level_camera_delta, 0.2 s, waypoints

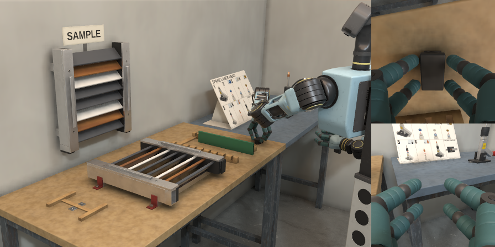R 667 647 1934, -53 0 85, 85 0 53, 26, tips 18 -21 131, 19 21 131, -19 21 131, -19 -21 131. L 371 664 1945, 0 100 0, 71 0 -70, 32, tips 19 23 131, 19 -25 131, -19 -25 131, -19 23 131. Base. Camera 694, 0 29 96, 100 -1 0

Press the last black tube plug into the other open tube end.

R500500500500500500499t500499500i500500500m500501500r500500500 L500500500500500500480t500494500i500505500m500506500r500494500 B500500500
